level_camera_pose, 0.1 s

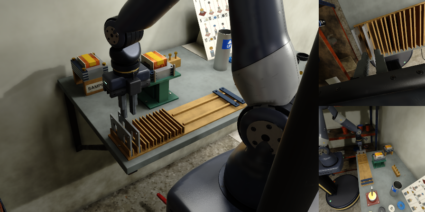R -77 457 625, 0 100 0, 83 0 56, 16. Base. Camera 566, 1 58 82, 100 -1 0
R481614406500600500583500556016 B500500500

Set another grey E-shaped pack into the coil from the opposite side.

R481615406
